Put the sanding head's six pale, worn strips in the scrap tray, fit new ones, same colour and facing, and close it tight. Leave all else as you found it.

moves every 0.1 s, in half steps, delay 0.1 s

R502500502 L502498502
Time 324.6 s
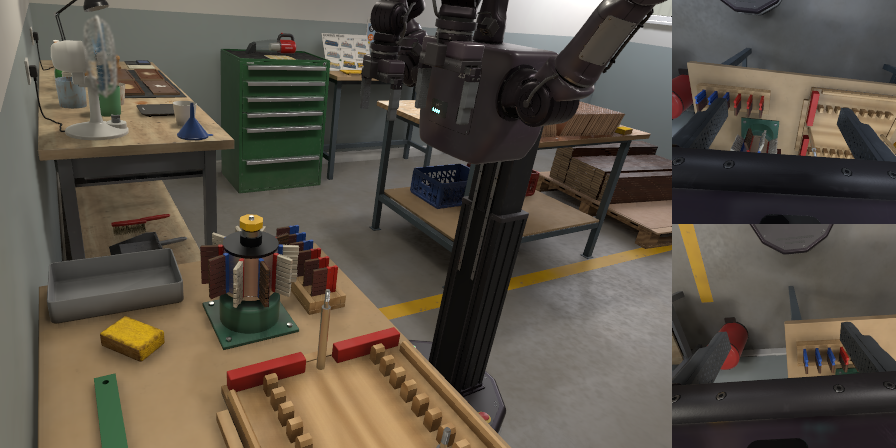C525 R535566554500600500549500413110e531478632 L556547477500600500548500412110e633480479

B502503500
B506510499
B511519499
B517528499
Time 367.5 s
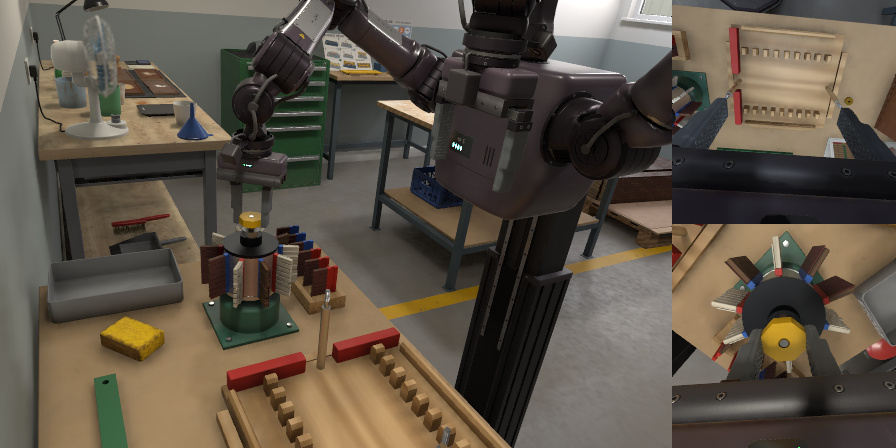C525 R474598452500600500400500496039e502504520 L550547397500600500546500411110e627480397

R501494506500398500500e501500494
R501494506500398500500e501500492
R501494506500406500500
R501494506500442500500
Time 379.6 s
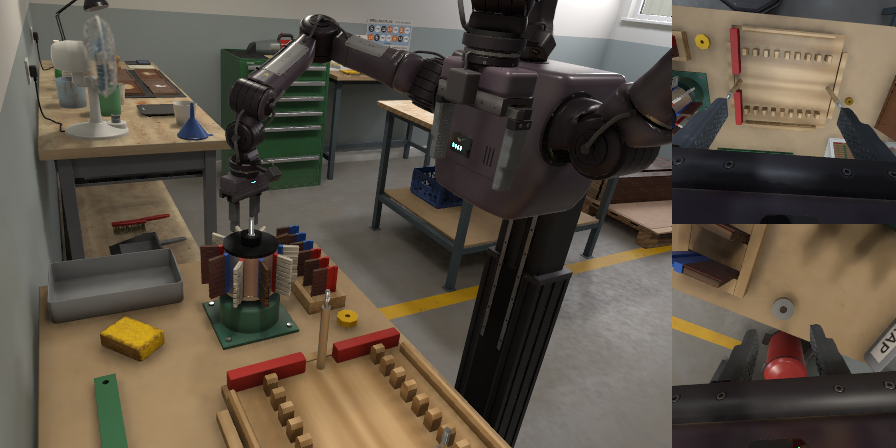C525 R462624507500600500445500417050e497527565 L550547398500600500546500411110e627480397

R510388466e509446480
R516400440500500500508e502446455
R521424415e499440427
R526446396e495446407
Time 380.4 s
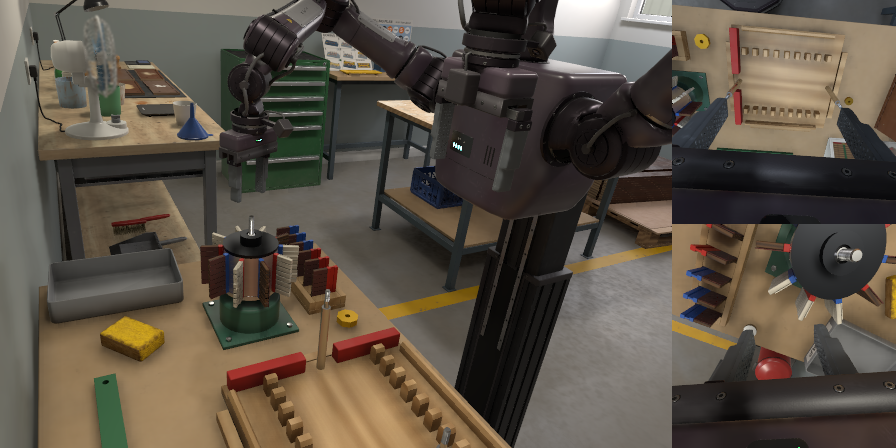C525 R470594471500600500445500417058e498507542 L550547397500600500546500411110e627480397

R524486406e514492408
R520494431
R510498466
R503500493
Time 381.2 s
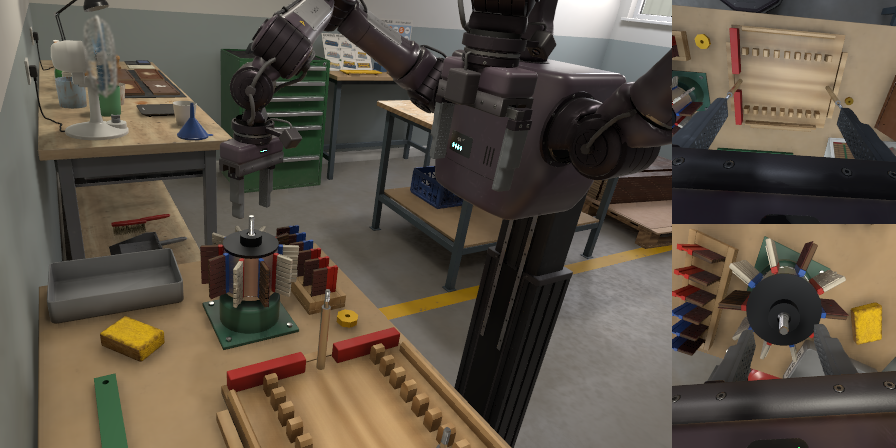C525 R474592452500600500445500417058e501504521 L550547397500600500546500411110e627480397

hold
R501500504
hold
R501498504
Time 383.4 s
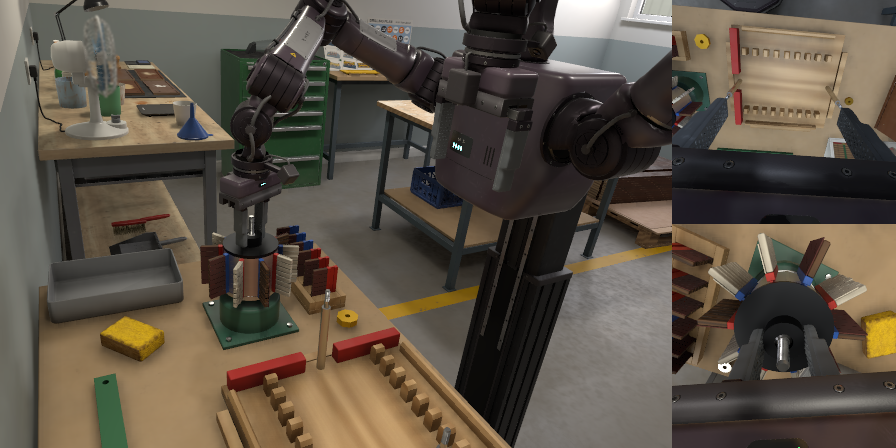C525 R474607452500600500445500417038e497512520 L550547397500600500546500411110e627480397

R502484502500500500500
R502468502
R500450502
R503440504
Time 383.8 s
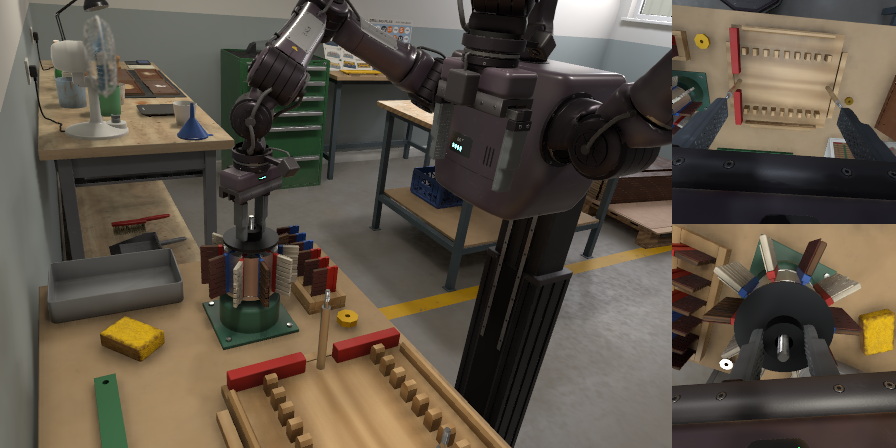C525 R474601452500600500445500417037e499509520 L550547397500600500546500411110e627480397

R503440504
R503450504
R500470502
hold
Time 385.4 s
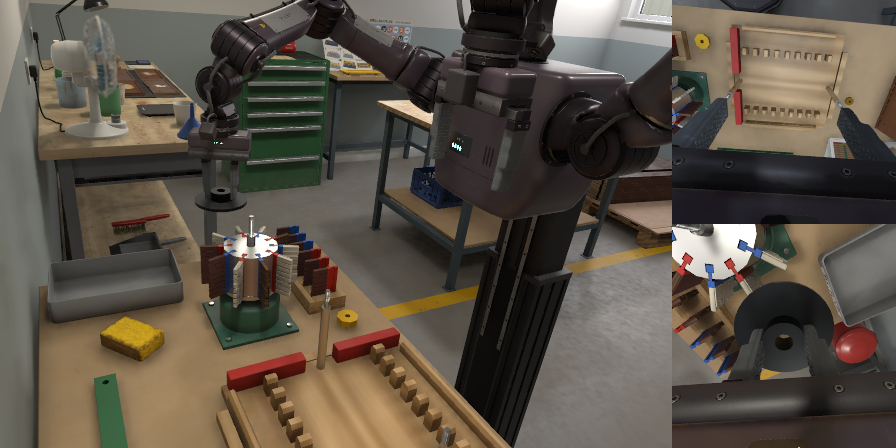C525 R454599478500600500400500502037e496510538 L549547397500600500546500411110e627480397

R466584549500554500500
R478598535500536502500
R487604521500520502500
R496606509500510500500
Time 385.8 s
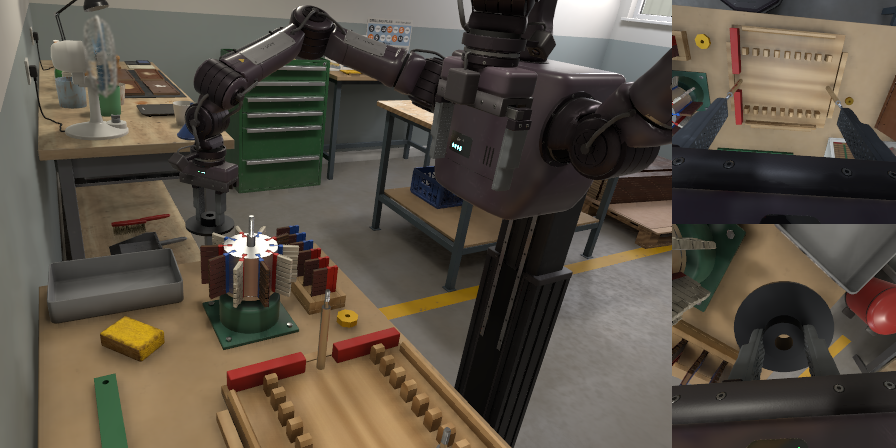C525 R446622489500600500408500539037e491525542 L550547398500600500546500411110e627480397

R502604500e485570486
R504592499e489566486
R504578499e494548479
R504552499e496528480
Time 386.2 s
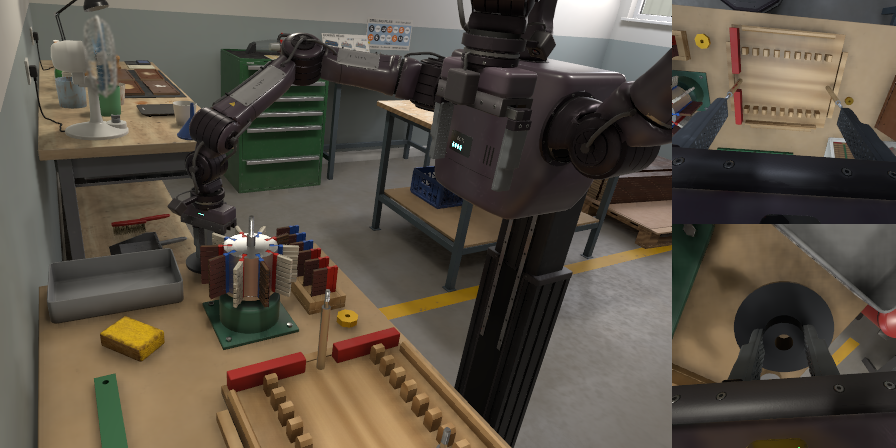C525 R446642489501600500408500540037e489536540 L550547397500600500546500411110e627480397

R502530500498500502520
R502514502
R504502501500500500500
hold
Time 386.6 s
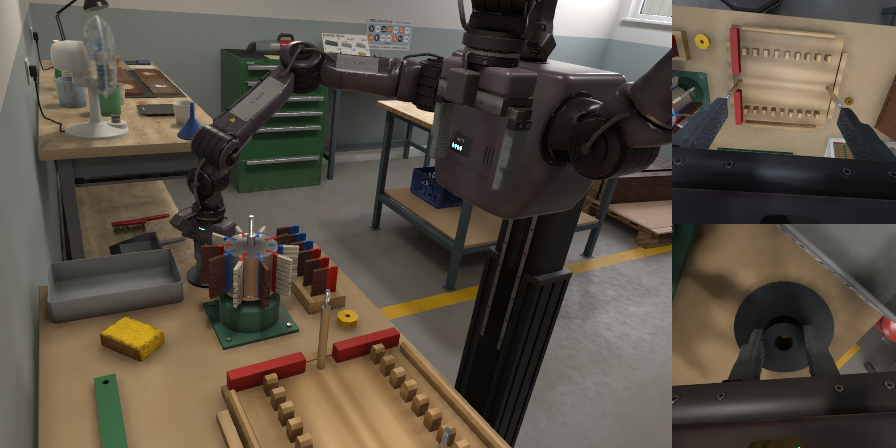C525 R446648489500600500408500540039e489540538 L550547398500600500546500411110e627480397

hold
hold
hold
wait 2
R502462502
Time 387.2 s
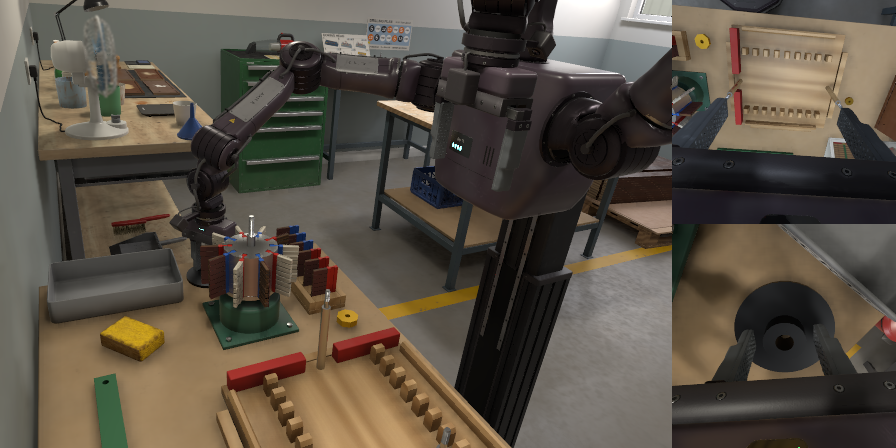C525 R447648489500600500408500540057e489540538 L550547397500600500546500411110e627480397

R502424502
R502400502
R504392499
R506388497500496500500
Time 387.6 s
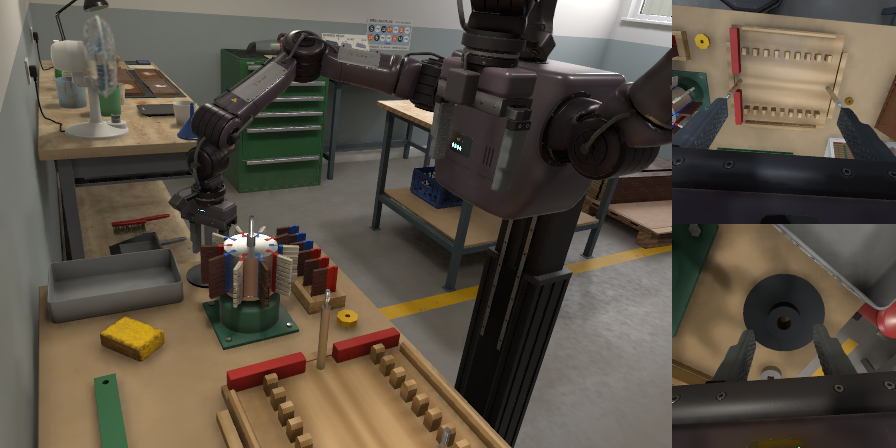C525 R446634489500600500408500540057e490533542 L550547397500600500546500411110e627480397

R511390492500488500500
R524398477500470500500
R540412460502450500471
R553442448502434500500e512456463
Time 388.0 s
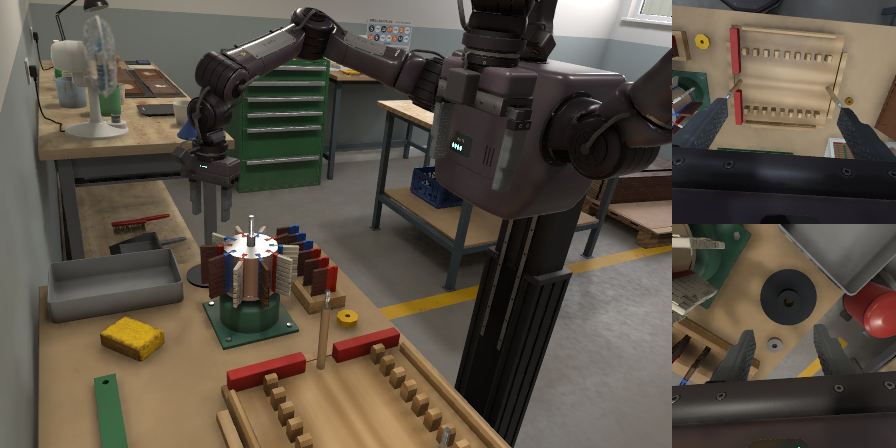C525 R450608485499600499403500524057e493519543 L550547398500600500546500411110e627480397

R560472438502424498500
R562498438500420498500
R557518443498426500500
R536542465500454500500
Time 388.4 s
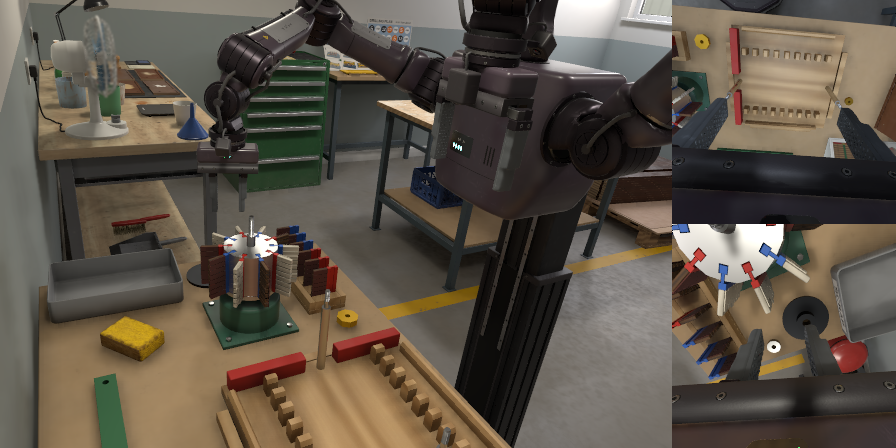C525 R463604471500600500406500466028e495514535 L550547397500600500546500411110e627480397

R514562489500484500500
R502560502
R503546504498500500471
R502524502
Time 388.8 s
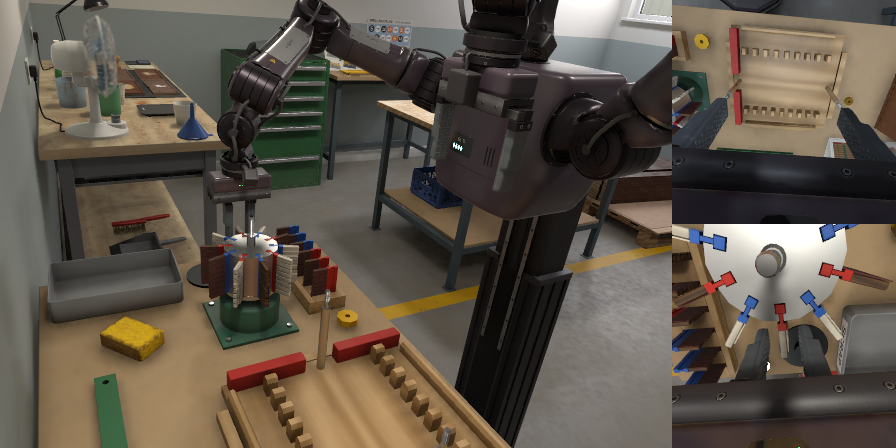C525 R466616468500600500412500453028e493520533 L550547397500600500546500411110e627480397

R502506502500500500500
hold
hold
hold
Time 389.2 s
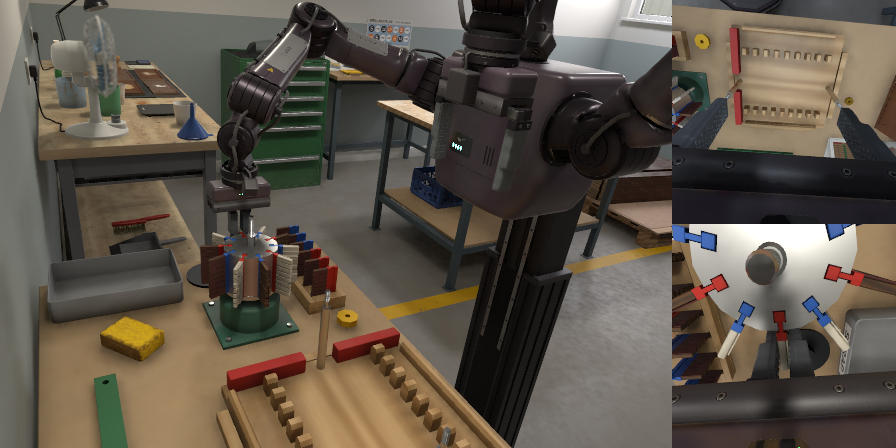C525 R466618468500600500412500453007e492520533 L550547397500600500546500411110e627480397

hold
hold
R500478502
R502454502
R502432502
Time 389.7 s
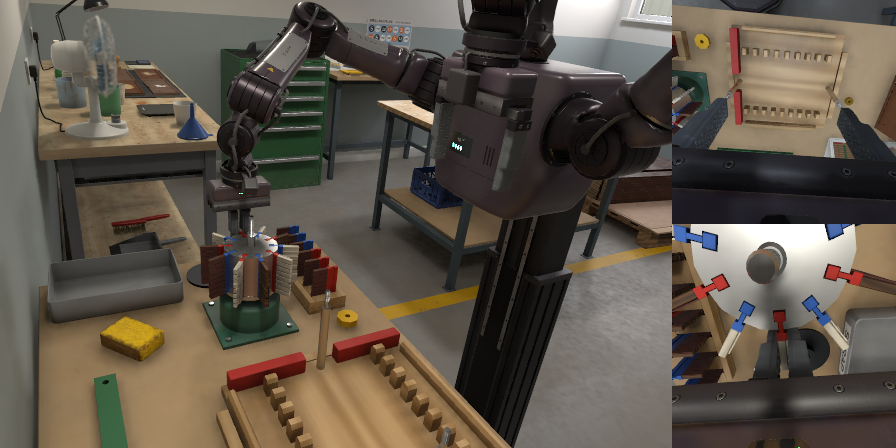C525 R466615468500600500412500453007e493518533 L550547397500600500546500411110e627480397

R502422502
R502426502
R503440504
R502466502
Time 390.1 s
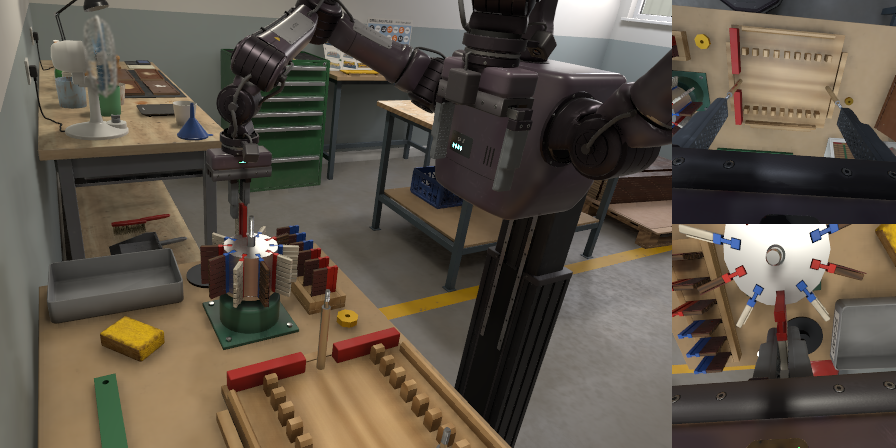C525 R466599468500600500412500453007e496511535 L550547397500600500546500411110e627480397

Re504490491
R500498502
hold
R498498500
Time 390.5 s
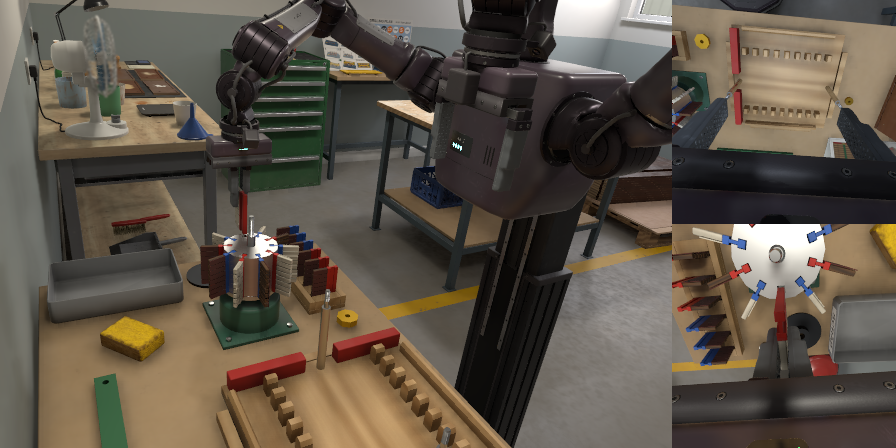C525 R466596468500600500412500453007e497509534 L550547397500600500546500411110e627480397

R473488499495500507500
R442482494492502514500
R411492490489502520500
R392508487487502527500
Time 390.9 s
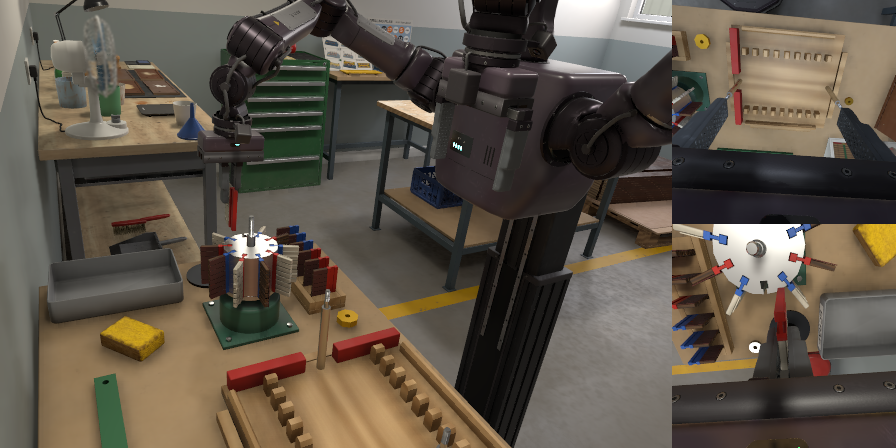C525 R459594467495600497411494454007e497509534 L550547397500600500546500411110e627480397

R384516487487502529500
R384518487487502529500
R388522486485502529500e481548487
R392530489485502527500
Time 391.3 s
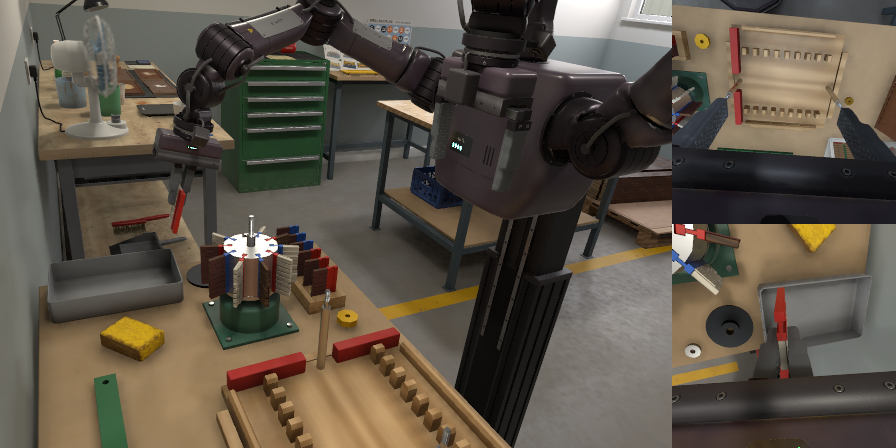C525 R433597464475596488414473457007e495514531 L550547397500600500546500411110e627480397

R405550491486502525500
R419570490489502520500
R446592494493502516500
R471604497496500509500
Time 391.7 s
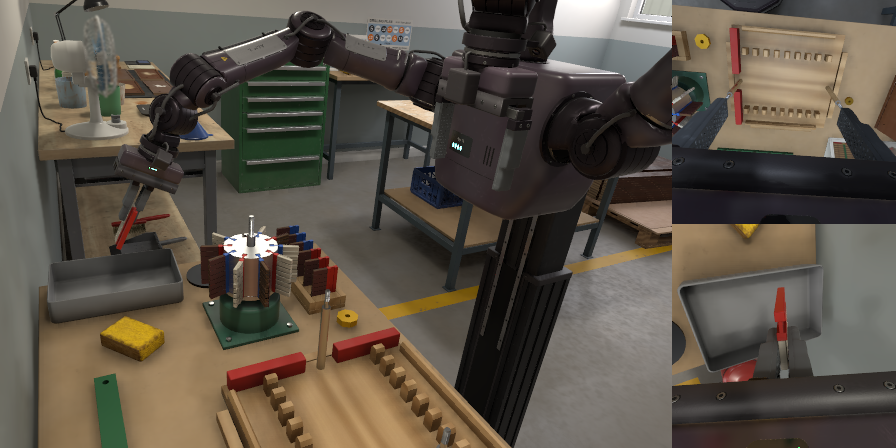C525 R410611461458588480420453462007e490530527 L550547398500600500546500411110e627480397

R487604498497500505500
R500596500
R505578503
R504554501498500500523
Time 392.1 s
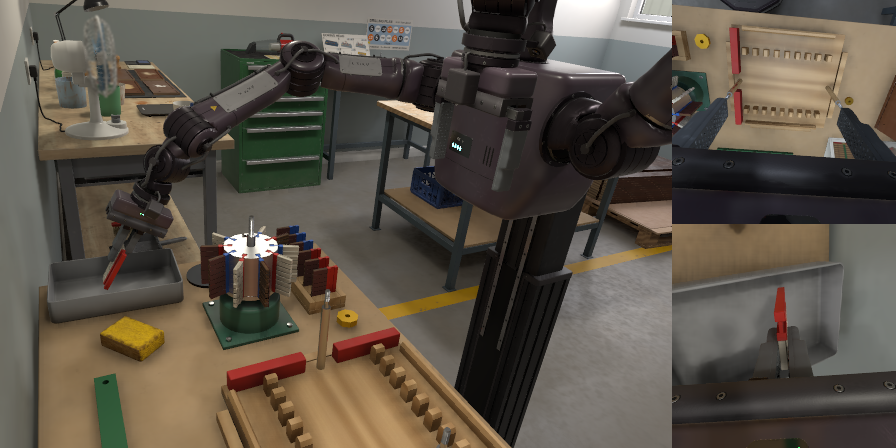C525 R407631461455587479422450463007e490540523 L550547397500600500546500411110e627480397

R504526501
hold
hold
hold
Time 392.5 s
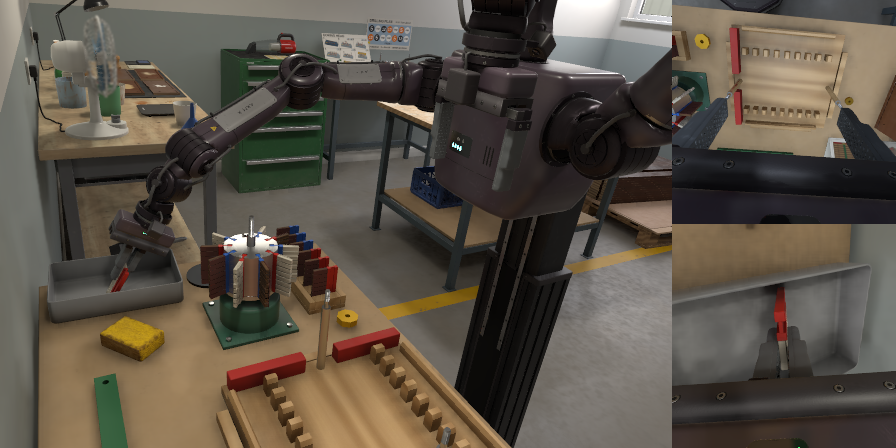C525 R407638461455587478422450463009e490545522 L550547397500600500546500411110e627480397

hold
hold
hold
hold
hold
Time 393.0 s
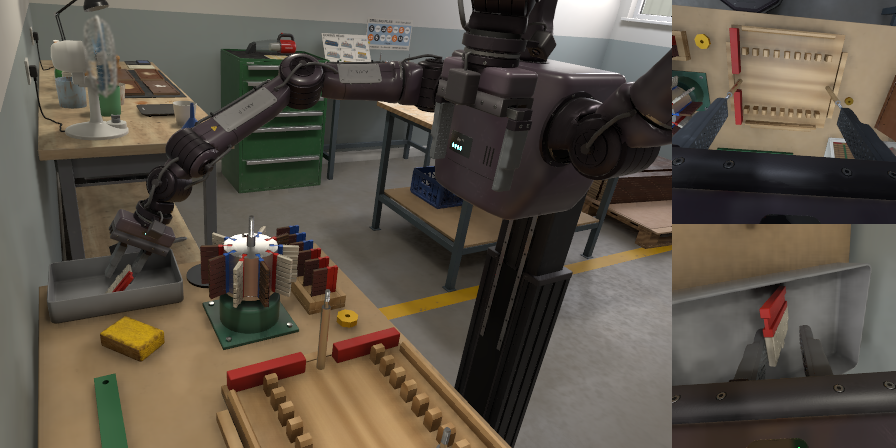C525 R407638461455587478422450463030e490545522 L550547397500600500546500411110e627480397

hold
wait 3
R526464509504496499500
R551430513508492497497
R573418511515482491497
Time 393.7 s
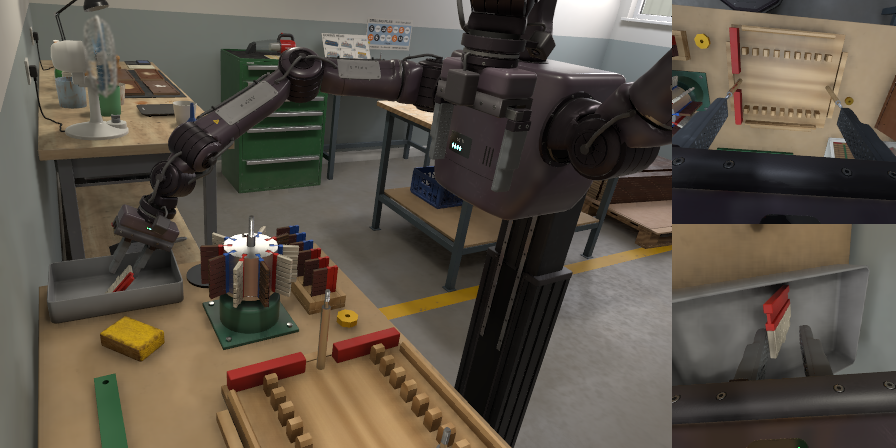C525 R412631462457588479422452459030e489537527 L549547397500600500546500411110e627480397

R592422504523472484497
R599424498527464479500
R603426495528462475500
R602428493526460473500
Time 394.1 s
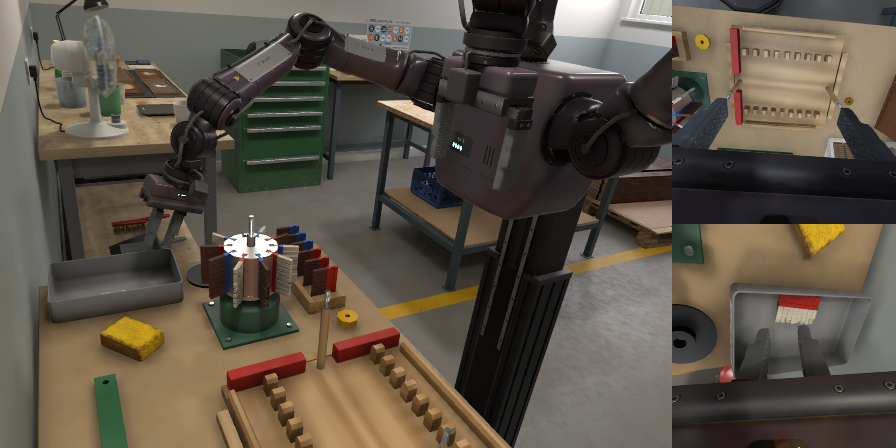C525 R433614462474596487431472433027e492522529 L550547397500600500546500411110e627480397

R605430495524458473500
R607448497521458472500
R599474498517460472500
R565520498511474480500
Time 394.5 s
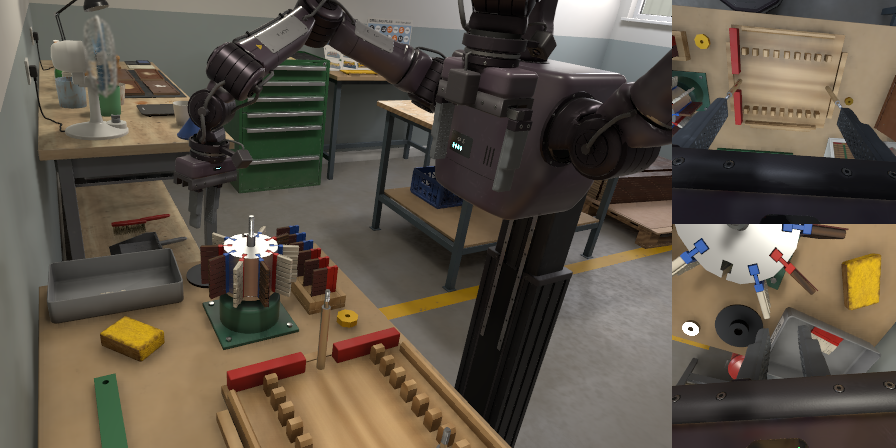C525 R453604460493600497449494414027e496513525 L550547397500600500546500411110e627480397

R526560499504490491500
R504568501
R500554502500500498473
R503528504500500500500
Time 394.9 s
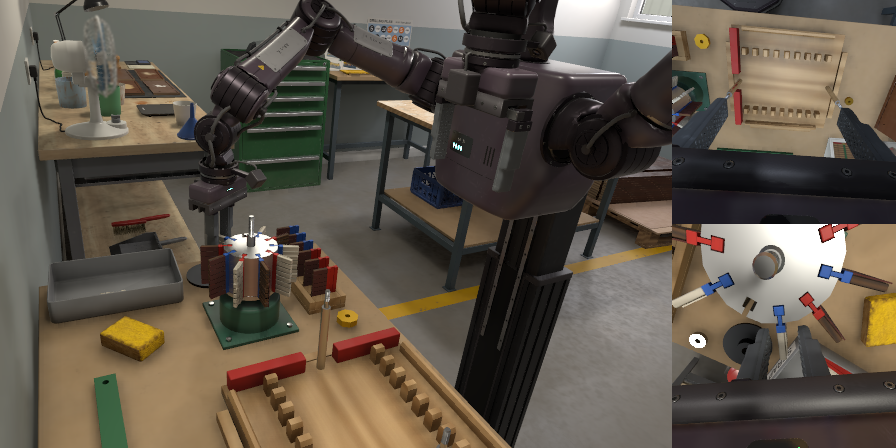C525 R458617460500600500456500410027e494519521 L549547397500600500546500411110e627480397

R505506503
hold
hold
hold
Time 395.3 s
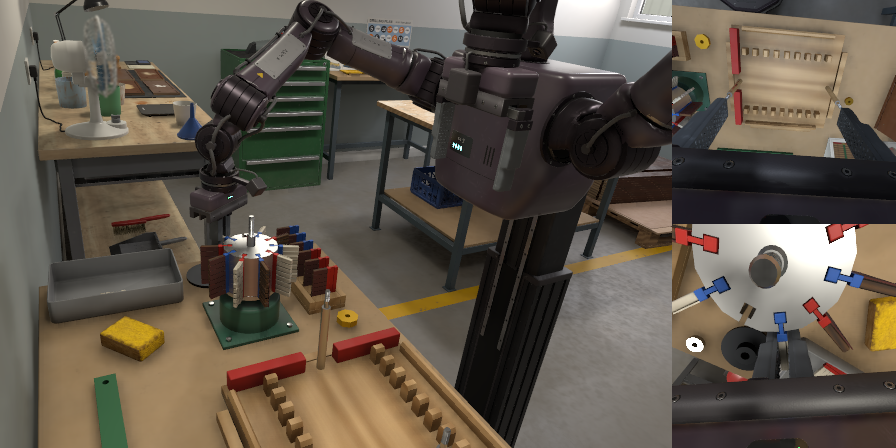C525 R458617460500600500456500410007e494519521 L550547397500600500546500411110e627480397

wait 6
R501500504
hold
hold
R501478504
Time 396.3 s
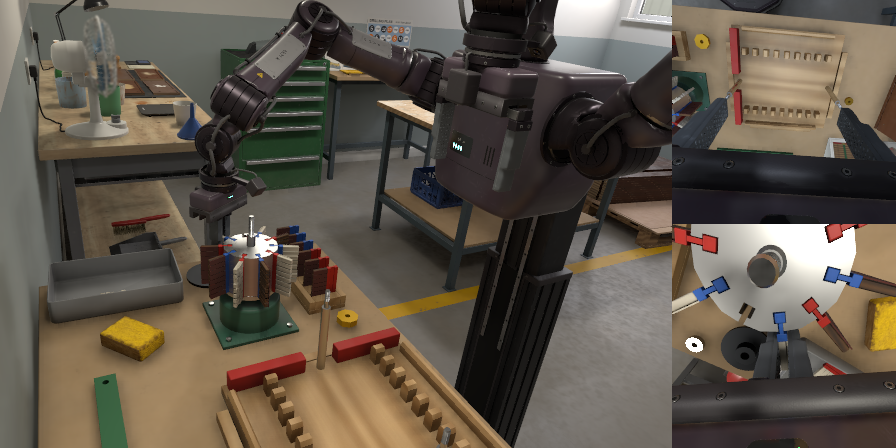C525 R458618460500600500456500410007e494519521 L550547397500600500546500411110e627480397

R501454504
R500432502
R500422502
R500424502
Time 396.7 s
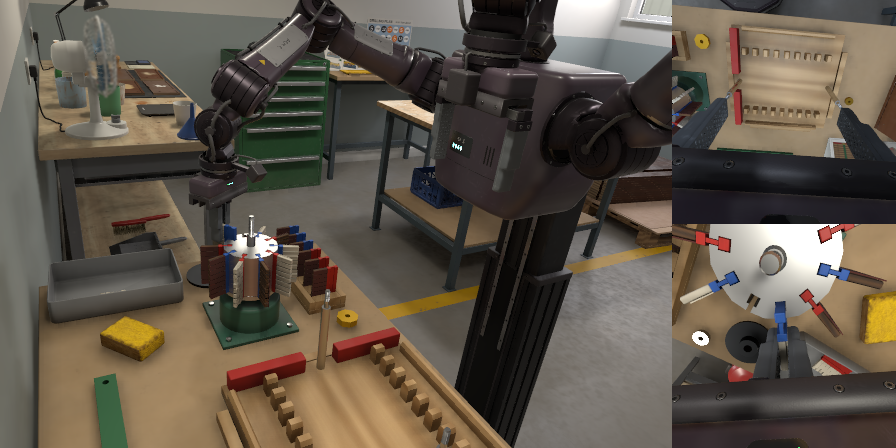C525 R458607460500600500456500410007e496512522 L550547397500600500546500411110e627480397

R500436502
R500464502
R502488502
hold
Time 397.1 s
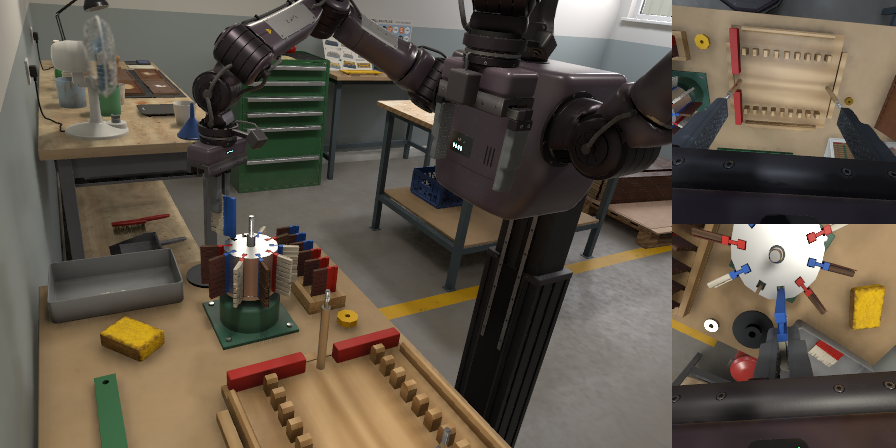C525 R458596460500600500456500410007e498508522 L550547397500600500546500411110e627480397

hold
R472488511495510507500
R438480519492522514500
R413492526487530519500
